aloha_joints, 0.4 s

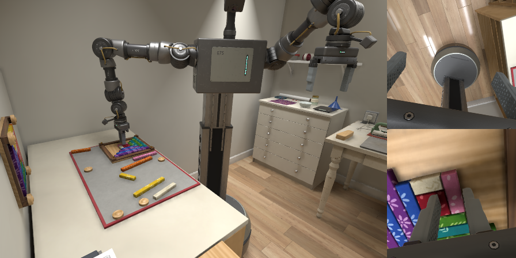R joints 34 101 -125 111 1 -13 -37, 31 -601 54, 0 0 -100, -86 -52 0, 30. L joints 129 12 -127 79 -72 42 151, 589 182 469, 0 0 -100, 0 -100 0, 110. Torso joints 860. Base. Camera 1197 -325 562, -93 12 -35, 12 99 3
[2.254, 0.211, -2.214, 1.375, -1.251, 0.741, 2.635, 1.00, 0.589, 1.755, -2.186, 1.941, 0.020, -0.218, -0.654, 0.27, 0.860, 0.000, 0.000, 0.000]

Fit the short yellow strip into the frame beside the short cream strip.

[2.252, 0.206, -2.216, 1.369, -1.251, 0.744, 2.632, 1.00, 0.640, 1.800, -1.924, 2.047, -0.304, -0.273, -0.336, 0.27, 0.860, 0.000, 0.000, 0.000]
